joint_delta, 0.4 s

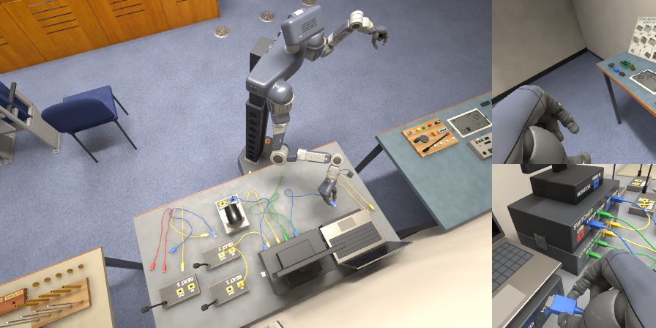R joints 46 32 -57 84 -25 -96 134, 532 -415 170, 56 -27 -79, -43 -90 0, 7, tips 16 31 124, 15 61 125, 6 45 63, -10 43 56, -22 42 51. L joints 79 60 -31 120 40 -102 43, 412 471 474, 47 2 -88, -61 -72 -34, 14, tips 15 -27 124, 15 -67 125, 6 -43 74, -10 -40 66, -22 -39 60. Torso joints 709. Base. Camera 306 -976 1477, -20 38 -90, 88 47 0

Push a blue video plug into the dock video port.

R440488537320487523675493t501512497i502488497m500500500r500500500l501499501 L500500500500500500500501t499500500i500500500m500500500r500500500l501500499 B500500500
